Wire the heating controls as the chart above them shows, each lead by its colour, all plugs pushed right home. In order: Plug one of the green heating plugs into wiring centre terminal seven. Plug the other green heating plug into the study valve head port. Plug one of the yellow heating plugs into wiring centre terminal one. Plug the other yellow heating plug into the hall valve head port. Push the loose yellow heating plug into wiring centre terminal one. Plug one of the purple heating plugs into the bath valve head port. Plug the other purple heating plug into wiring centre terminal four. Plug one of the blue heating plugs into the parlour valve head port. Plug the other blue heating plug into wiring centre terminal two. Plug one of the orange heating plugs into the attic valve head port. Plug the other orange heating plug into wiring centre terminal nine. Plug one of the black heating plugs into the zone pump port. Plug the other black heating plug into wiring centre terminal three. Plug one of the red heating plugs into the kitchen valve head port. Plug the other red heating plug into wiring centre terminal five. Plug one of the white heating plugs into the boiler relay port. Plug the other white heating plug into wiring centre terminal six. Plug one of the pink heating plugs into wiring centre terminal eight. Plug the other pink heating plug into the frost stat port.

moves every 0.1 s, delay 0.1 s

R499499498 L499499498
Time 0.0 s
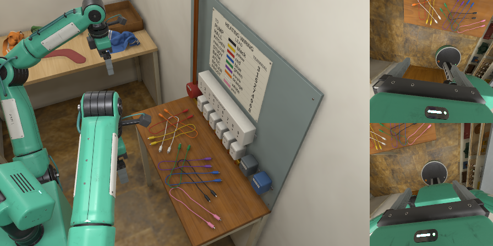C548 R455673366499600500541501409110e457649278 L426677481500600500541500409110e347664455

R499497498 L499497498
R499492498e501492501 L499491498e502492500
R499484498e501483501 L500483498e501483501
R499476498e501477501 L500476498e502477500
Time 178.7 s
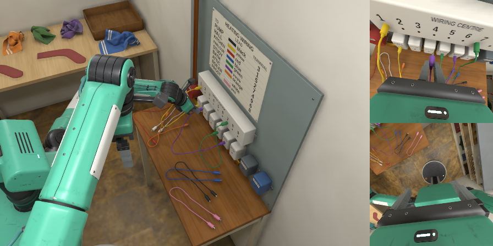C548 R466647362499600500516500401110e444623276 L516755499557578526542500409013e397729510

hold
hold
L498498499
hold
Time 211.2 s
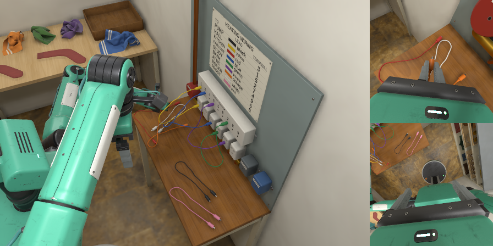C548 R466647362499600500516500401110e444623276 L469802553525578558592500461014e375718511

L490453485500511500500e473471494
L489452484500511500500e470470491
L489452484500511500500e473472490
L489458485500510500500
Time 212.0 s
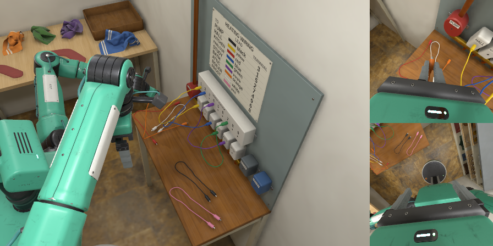C548 R466647362499600500516500401110e445623276 L462772543538578550580500440013e355695504

hold
hold
hold
hold
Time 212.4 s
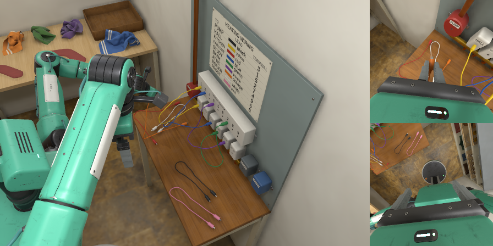C548 R466647362499600500516500401110e445623276 L462772543538578550580500440013e355695504

L499487485500505500500
L500475471500511499500
L499466461500514499500
L498464457499515500500
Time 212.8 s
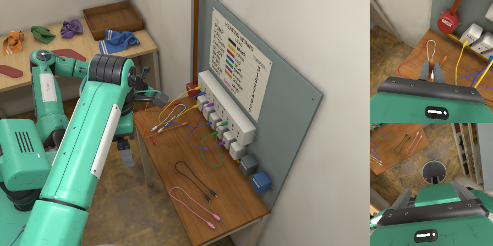C548 R466647362499600500516500401110e445623276 L462766536543577547574500432013e352692503

L499463455499516500500
L500463455499516500500
L501464455500516501500
L502465455500517501500
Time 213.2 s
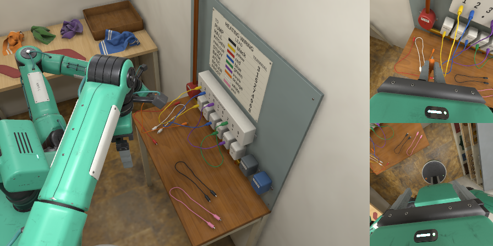C548 R466647362499600500516500401110e445623276 L462749516552578534555500416013e343683496

L504467455499517500500e490497493
L506469455499518500500e493502497
L508473455499518500500e499507502
L511475456500518500500e504508506
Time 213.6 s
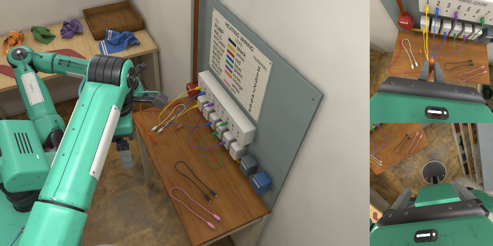C548 R466647362499600500516500401110e445623277 L464738500558578522535500406013e340682494

L513477455500519500500
L514478456500519500500
L514478457499519500500
L514478457499518499500
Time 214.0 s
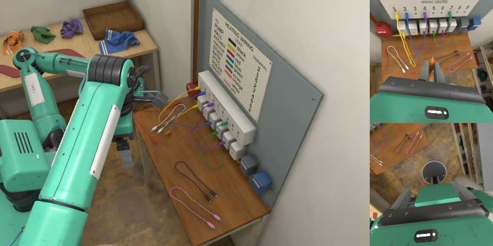C548 R466647362499600500516500401110e445623277 L469729482562579506509501400013e343686497

L513480457500517499500
L514483456500517500500
L516486458500515500500
L517489460500514500500
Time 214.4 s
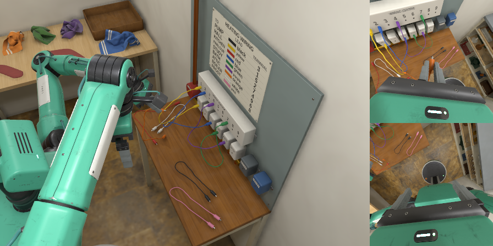C548 R466647362499600500516500401110e445623277 L476721462561578489482500402013e361699507

L515492462500512500500e576571518
L515495465499510500500e579569507
L516500464500508500500e574553498
L518508461500506500500
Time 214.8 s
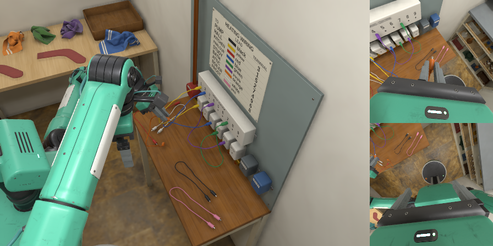C548 R466647362499600500516500401110e445623277 L482719450559578480469500405013e385721511

L519521463501500500500
L519536470501494500500
L518545477500490500500
L517548480500488500500
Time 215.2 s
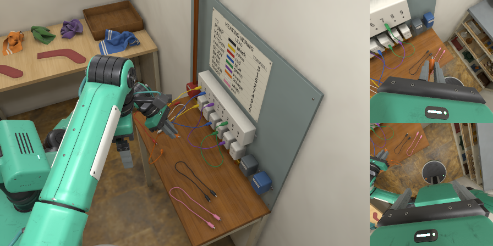C548 R466647361499600500516500401110e444623276 L490730436559579482471500404013e407734507

L517550483500486501500
L518550486500485501500
L518550491500484500500
L518551496501483499500
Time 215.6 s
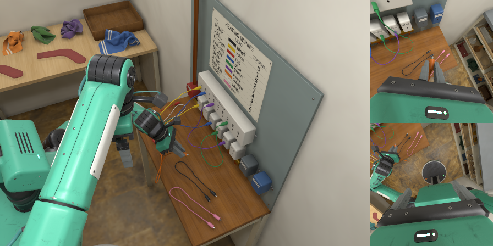C548 R466647362499600500516500401110e444623277 L500754430561579496494499400013e417749500

L518551502501483499500
L518550507501482499500
L520548510500482499500
L522546512500483499500
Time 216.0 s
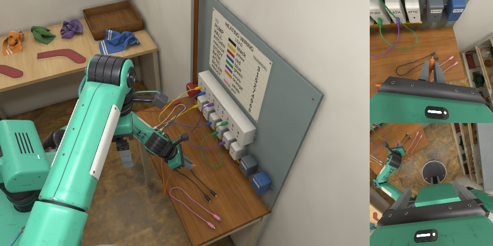C548 R466647362499600500516500401110e444623277 L508775432561578512519500402013e419761494

L527538516500486499500
L532528521501488500500
L536516525501491500500
L538507526500495500500
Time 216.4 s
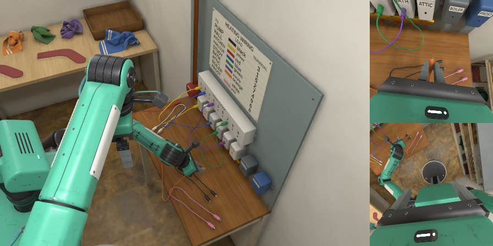C548 R466647362499600500516500401110e444623277 L521788440558578522536500407013e423767488

L538502526500497500500e515495496
L539501527500497500500e517494495
L536500525500497499500e516496494
L533500523500497499500e516497493
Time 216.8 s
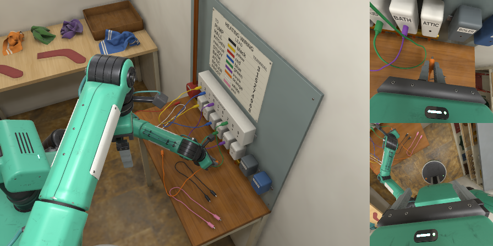C548 R466647362499600500516500401110e444623277 L537790451557579525540500408013e430766486

L521499516
L509498507
hold
hold
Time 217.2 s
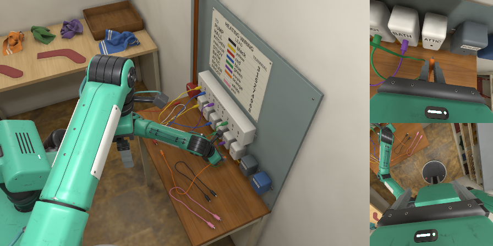C548 R466647362499600500516500401110e444623277 L543790455557578526542500409013e432765485

hold
hold
L505497504
L509495508
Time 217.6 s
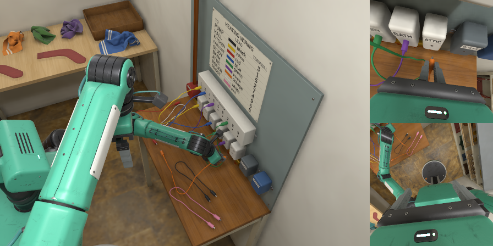C548 R466647362499600500516500401110e444623277 L544790456557578526542500409013e433765485

L511495510
L510496509
L509497506
L508498503
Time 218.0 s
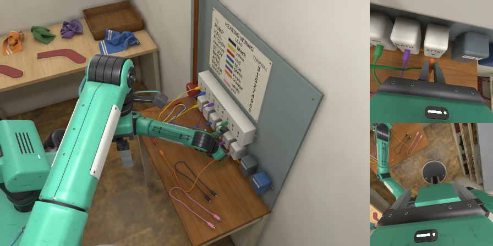C548 R466647362499600500516500401110e444623277 L548789460557578526542500409013e435764484

L507498502
L508498503
L509499504
L510499505
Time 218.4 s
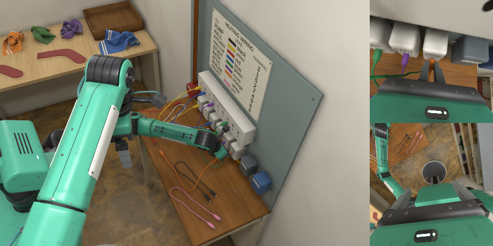C548 R465647362499600500516500401110e444623277 L550789461556579525542500409013e436763483

L509500505502500496500
L507501504503499493500
hold
L507501504502500496500
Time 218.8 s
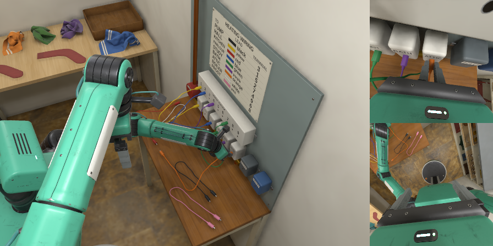C548 R465647361500600500516501401110e444623277 L551789461559576527542500409013e436764483

hold
L507501504
hold
L505501503500500499500
L502500501499500501500
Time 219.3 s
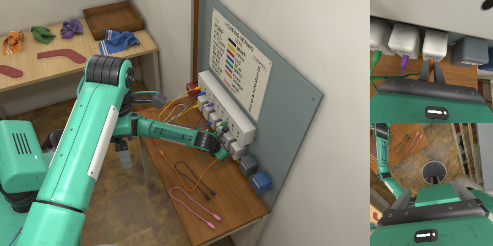C548 R466647361499600500516501401110e445623277 L551789461559577527542500409013e436764483

L500499500499499502500
L498499499499499502500
L498499498
hold
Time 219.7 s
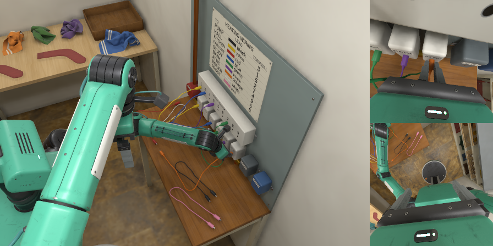C548 R467647362499600500516500401110e444623277 L551789461556578526542500409013e437764483

hold
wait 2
L499499499
L500499500500500501517
hold
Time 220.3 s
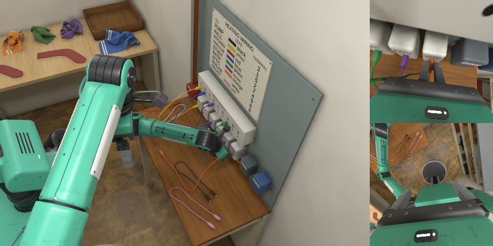C548 R466647362499600500516500401110e444623277 L551789461556578526542500409013e437764483

hold
hold
hold
hold
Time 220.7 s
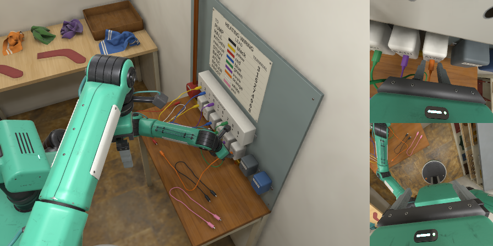C548 R466647362499600500516500401110e444623277 L551789461556579526542500409030e437764483

L486491492
L473484486500499500500
L461482482500496500500e486498510
L456484479500494500500e487499509
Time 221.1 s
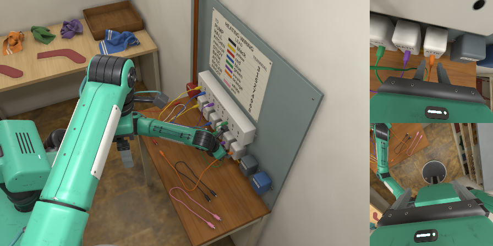C548 R466647362499600500516500401110e444622277 L544785458556579527543500410030e433763486

L452487477500491500500
L451489477500490500500
L450490477500489500500
L450491479500487500500
